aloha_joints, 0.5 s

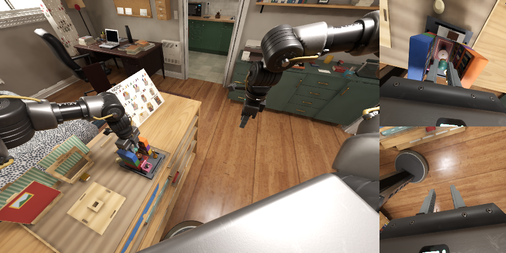R joints 132 51 -129 127 -72 17 -70, 421 -360 321, 0 0 -100, 76 -65 0, 37. L joints 93 13 -115 83 -66 6 35, 562 130 137, 0 0 -100, 81 -58 0, 22. Torso joints 913. Base. Head -18 48. Camera 125 -25 717, 63 -21 -74, -31 -95 0
[1.617, 0.220, -2.006, 1.440, -1.153, 0.100, 0.607, 0.20, 2.297, 0.899, -2.246, 2.214, -1.252, 0.295, -1.223, 0.33, 0.913, 0.000, 0.000, 0.000, -0.319, 0.839]

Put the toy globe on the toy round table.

[1.570, 0.206, -2.024, 1.394, -1.125, 0.076, 0.579, 0.00, 2.297, 0.898, -2.245, 2.214, -1.252, 0.295, -1.222, 0.33, 0.913, 0.000, 0.000, 0.000, -0.318, 0.838]
